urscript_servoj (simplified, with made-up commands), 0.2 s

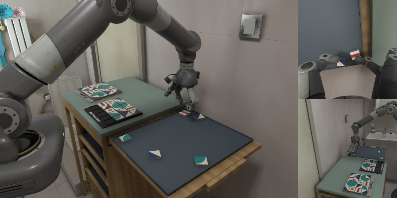R joints -15 47 14 75 -29 69 -86, 666 273 904, -1 3 -100, -11 99 3, 41, tips 0 -33 158, 30 122 160, 0 31 160, -30 125 156. Torso joints 725. Base. Camera 285 -550 1341, 23 88 -41, 96 -27 -3
servoj([-0.2557, 0.8198, 0.2526, 1.3092, -0.5121, 1.2115, -1.4975])
rq_move(186)
set_thumb([0.000, -0.033, 0.158])
set_index([0.030, 0.122, 0.160])
set_middle([0.000, 0.031, 0.160])
set_ring([-0.030, 0.125, 0.156])
set_torso([0.725])
set_base([0.000, 0.000, 0.0000])

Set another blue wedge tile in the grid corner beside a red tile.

servoj([-0.2502, 0.9321, 0.2311, 1.1256, -0.5359, 1.2853, -1.5407])
set_thumb([0.000, -0.034, 0.158])
set_index([0.030, 0.126, 0.156])
set_middle([0.000, 0.030, 0.160])
set_ring([-0.030, 0.126, 0.156])
set_base([0.000, 0.000, -0.0002])
